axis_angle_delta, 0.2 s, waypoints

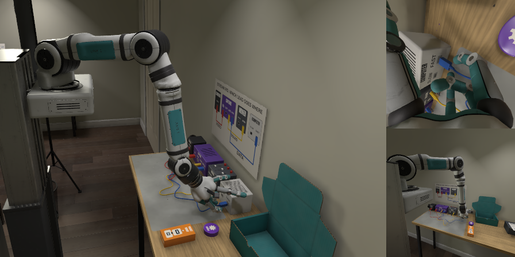R 598 -264 40, 64 0 -77, -62 59 -52, 95, tips 0 -124 123, 22 -7 147, -12 -17 93, -13 18 147, -112 -36 129. Base. Camera 178 -1149 745, 30 88 -37, 95 -30 5

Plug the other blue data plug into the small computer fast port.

position: 0.0 0.0 0.0; gripper: 9.2; thumb: 0.0 -0.1 0.0; index: -0.8 0.3 0.0; ring: 0.5 -0.7 0.0; little: 0.0 0.0 0.0
base: 0.0 0.0 0.0
